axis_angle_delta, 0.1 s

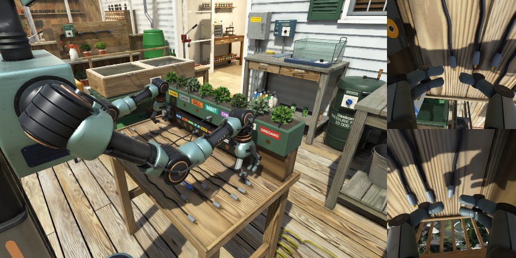R 631 -287 54, 6 -20 -98, 100 1 5, 24, tips 0 -21 129, 12 20 130, -12 20 131. L 628 353 56, 6 20 -98, -100 1 -6, 25, tips 0 21 129, 12 -20 130, -12 -20 131. Base. Camera 28 -704 629, 55 69 -47, 77 -63 -3

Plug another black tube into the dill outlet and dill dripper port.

right position: 0.1 0.0 -0.9; rotation: 0.00 0.01 -1.00 3.1; gripper: 2.5; thumb: 0.0 0.0 0.0; index: 0.0 0.0 0.0; middle: 0.0 0.0 0.0
left position: 0.0 0.0 -1.0; rotation: -0.04 -0.08 1.00 3.0; index: 0.0 0.0 0.0; middle: 0.0 0.0 0.0
